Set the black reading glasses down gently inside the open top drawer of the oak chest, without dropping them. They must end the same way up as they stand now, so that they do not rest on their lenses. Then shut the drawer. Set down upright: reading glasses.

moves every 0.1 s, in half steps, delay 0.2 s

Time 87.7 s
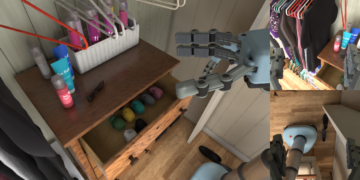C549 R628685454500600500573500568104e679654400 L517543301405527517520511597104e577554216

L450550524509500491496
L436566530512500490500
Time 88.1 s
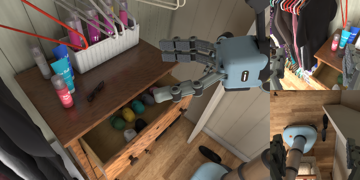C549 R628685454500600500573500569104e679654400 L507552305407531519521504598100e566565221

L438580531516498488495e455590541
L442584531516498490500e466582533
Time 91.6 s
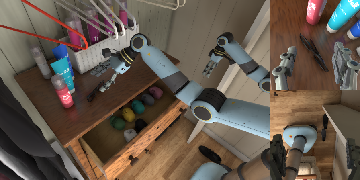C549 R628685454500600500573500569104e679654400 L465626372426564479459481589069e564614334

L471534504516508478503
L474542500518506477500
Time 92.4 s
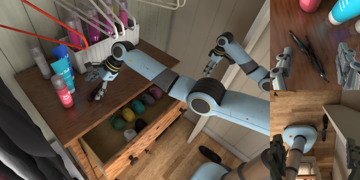C549 R628685454500600500573500569104e679654400 L458639373442581494459477588078e556599331

hold
hold
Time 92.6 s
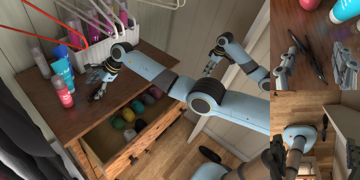C549 R628685454500600500573500569104e679654400 L457639373442582495459477588055e556599330

hold
L502504498500500500490
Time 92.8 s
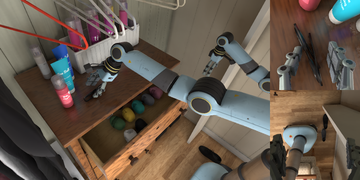C549 R628685454500600500573500569104e679654400 L457639373442582495459476588050e556599330

L502504498500500500490
L500504498498500500490
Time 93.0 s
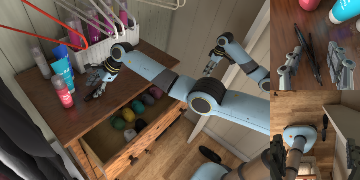C549 R628685454500600500573500569104e679654400 L457639373442582495459476588048e556600330

L500506498498500500490
L500506498498500500490
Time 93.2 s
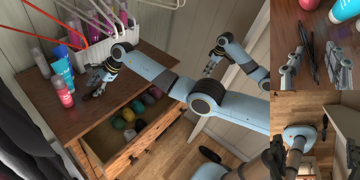C549 R628685454500600500573500569104e679654400 L458639373442581496459476588039e556599330

L500506498500500500490
L500506498500500500490
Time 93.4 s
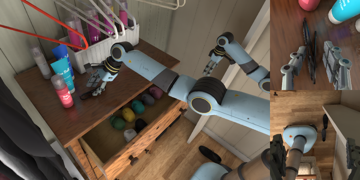C549 R628685454500600500573500569104e679654400 L458639373442581495459476588033e556599331

L500508498498500500490
hold
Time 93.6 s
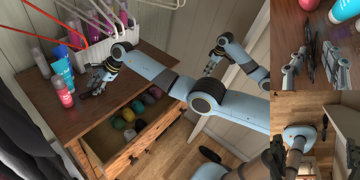C549 R628685454500600500573500569104e679654400 L458639373442581495459476588030e556599330

hold
L499496496497502504500
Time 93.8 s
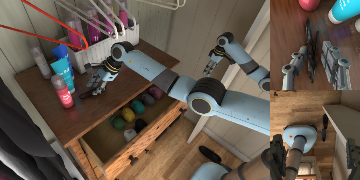C549 R628685454500600500573500569104e679654400 L458639373442582495459476588029e556599331

L501486492495500505500
L506476485495498507500
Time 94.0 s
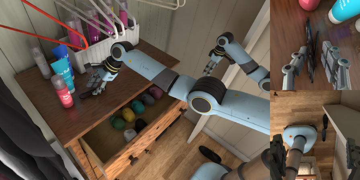C549 R628685454500600500573500569104e679654400 L458639373442582495459476588029e556599331

L518470475495496507490
L533474459495492505500
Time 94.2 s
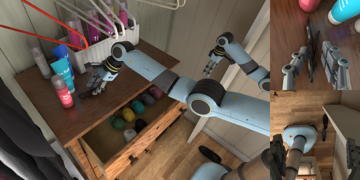C549 R628685454500600500573500569104e679654400 L458638373441581494460477589028e556602330

R502498498 L541482444497490504500
L546486426498488502500
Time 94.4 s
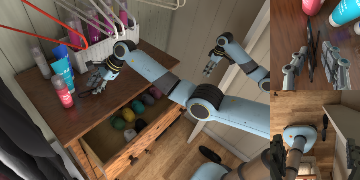C549 R628685454501600500573500569104e679654400 L459635371439579492459477589027e557607329

L548486414498488500500
L551486409498486498500
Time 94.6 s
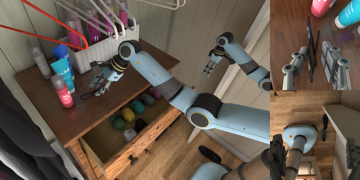C549 R628685454500600500573500568104e679654400 L463633366438578490457477587027e559616326

L553494407498486498500
L553514409498488498500
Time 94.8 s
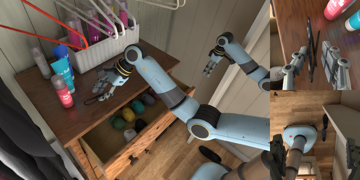C549 R628685454500600500573500569104e679654400 L468631357438577488454477586027e560624321

L550536413498488498500
L540556427499488496500
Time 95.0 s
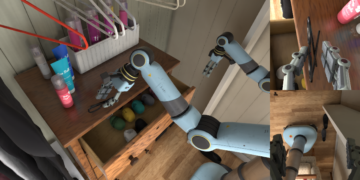C549 R628685454500600500573500569104e679654400 L475630346439577484450477583027e561633310

L529568444499488496500
L518558464501492496500
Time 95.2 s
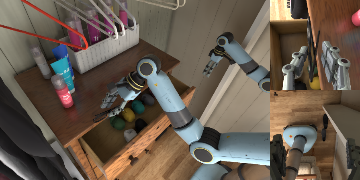C549 R628685454500600499573500568104e679654400 L479633340439577483448477582027e561636306

L509540483500494498500
L503518492
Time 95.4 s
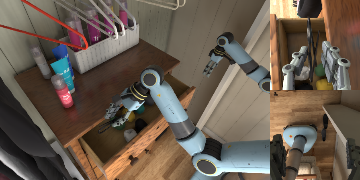C549 R628685454500600500573500569104e679654400 L482642333441578479443478580027e564642297

hold
hold
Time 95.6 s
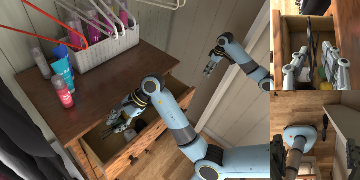C549 R628685454500600500573500569104e679654400 L483645331442579479442479579027e565643296

hold
L509508497
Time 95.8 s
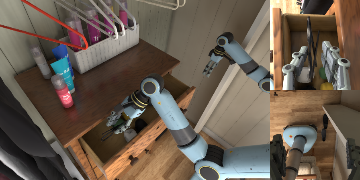C549 R628685454500600500573500569104e679654400 L483646331442579478442479579027e565643296

L512520498502496502500
L504546503504494501500
L489570508505494495500
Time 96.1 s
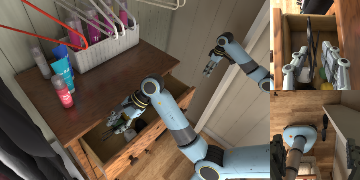C549 R628685454500600500573500569104e679654400 L484647331442579478442479578027e566645296

L476592508503494492500
L471602505501496492500
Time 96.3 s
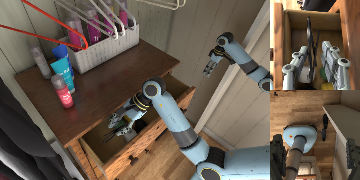C549 R628685454500600500573500569104e679654400 L484650331442579478440477577027e567645295

L474608500501496492500
L478604497501498492500
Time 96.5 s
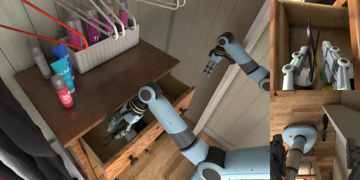C549 R628685454500600500573500569104e679654400 L481662332446581477437479575027e568646297

L486590496498504489500
L494572499496510489500
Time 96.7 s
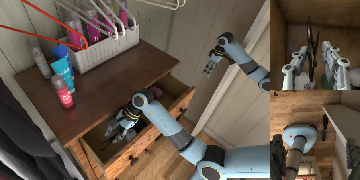C549 R628685454500600500573500569104e679654400 L478671332448582477436481574027e568646297

L498554500497508493500
L502540500
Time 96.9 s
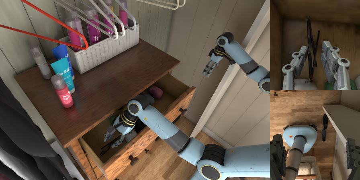C549 R628685454500600500573500569104e679654400 L476681332451584476435484575027e568646298

L502526500
L502516500
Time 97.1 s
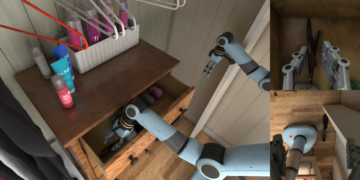C549 R628685454500600500573500569104e679654400 L476687332453585476437487577027e568645299

hold
hold
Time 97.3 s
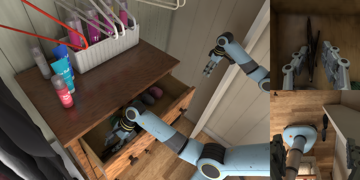C549 R628685454500600500573500569104e679654400 L476690332453585476438487577027e568646299

hold
L502504500500500498511
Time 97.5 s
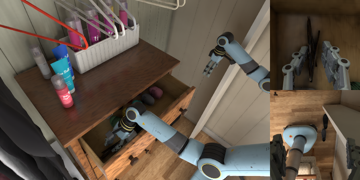C549 R628685454500600500573500569104e679654400 L476690332452585477438486577027e568646299

L502500498500500498516
hold
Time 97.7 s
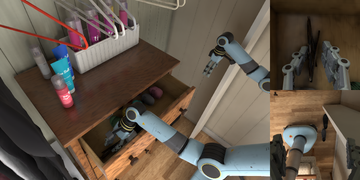C549 R628685454500600500573500569104e679654400 L476690332452585477438486577027e568646299

hold
L500498500
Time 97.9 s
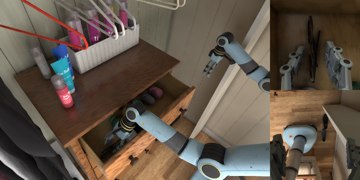C549 R628685454500600500573500569104e679654400 L476690332453585477438487577043e568646299

L500494500
L502482500
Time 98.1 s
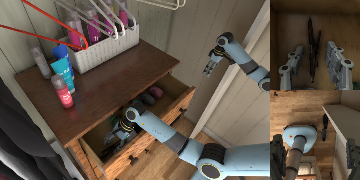C549 R628685454500600500573500568104e679654400 L476690332453585477438487577044e568646299

L504468501
L507454505504500503500
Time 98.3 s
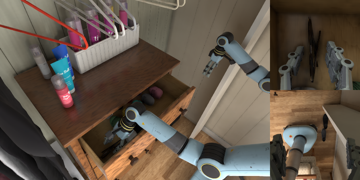C549 R628685454501600500573500569104e679654400 L476689332453585477438487577044e568646299

L509442507509498506500
L512428512517498511500
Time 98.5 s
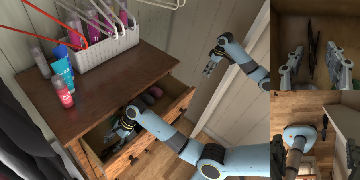C549 R628685454501600500573500569104e679654400 L477684332452585477438486577044e568646298

L516414515522498516500
L528404513522502516500
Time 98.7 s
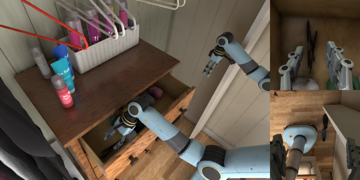C549 R628685454501600500573500569104e679654400 L478679333451585480438481576044e568646297

L537396508519506511500
L548400502515508508500
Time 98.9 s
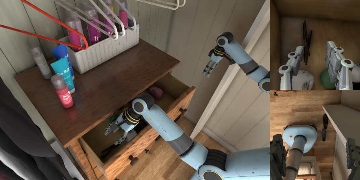C549 R628685454501600500573500569104e679654400 L481667335444582489440469574044e569648292

L555412499511508508500
L547438497507508505500
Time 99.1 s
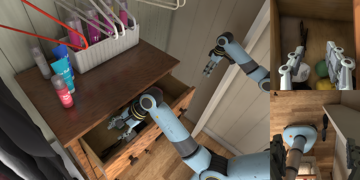C549 R628685454501600500573500569104e679654400 L484659336442581494443465574044e569648290

L533462497506506503500
L517482497
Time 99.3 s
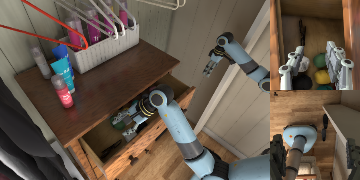C549 R628685454501600500573500569104e679654400 L490651336439579499446460574044e569648286

hold
hold
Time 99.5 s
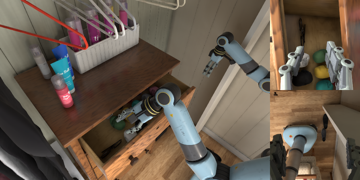C549 R628685454500600500573500569104e679654400 L493647335438579501448458575043e569648283

L500500500
L504498501500500500479
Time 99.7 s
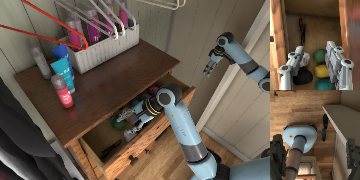C549 R628685454500600500573500569104e679654400 L493648335439579501448458575044e568648283

L514494498502502502500
L529488495503504505460
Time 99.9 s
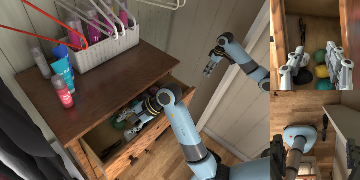C549 R628685454500600500573500569104e679654400 L493648335439579501448459575044e568648283

L558484489507510507466
L583486485511514510500
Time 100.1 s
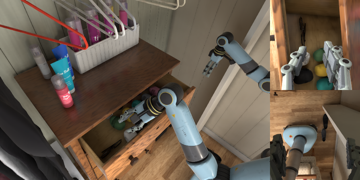C549 R628685454501600500573500569104e679654400 L496647335438578503450457575021e569649281

L602500484515516508500
L607516487517520507500
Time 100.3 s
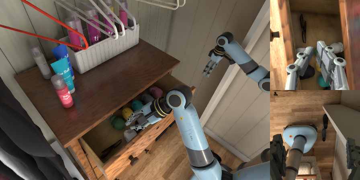C549 R628685454501600499573500569104e679654400 L504645334435576509455453576000e572651273

L604534494520524503500
L600546506522526501500
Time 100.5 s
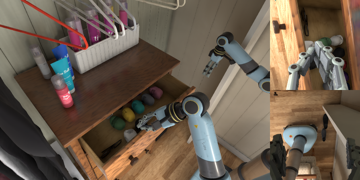C549 R628685454500600500573500569104e679654400 L515646332434573517461447575000e576652262

L590558522524528500500
L578566535526530500500
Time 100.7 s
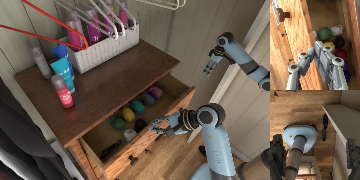C549 R628685454500600500573500568104e679654400 L525651333435570528469441575000e582651250

L564572543528528502500
L550570544528524502500
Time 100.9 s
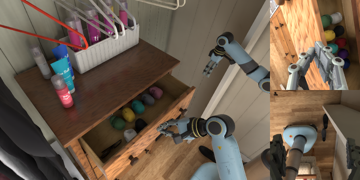C549 R628685454500600500573500568104e679654400 L533658336438567541477435572000e590652243

L523558544524518504500
L499542544516512503500
